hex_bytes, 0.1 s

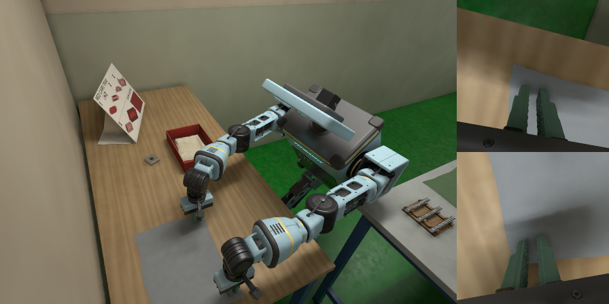R -67 869 649, 0 100 -1, -89 -1 -45, 13. L 66 869 382, 1 100 0, -89 1 -46, 11. Base. Camera 1688, 4 63 77, 100 -6 0

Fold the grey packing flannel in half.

801800810800800800E2780280180D800800800E58800800800
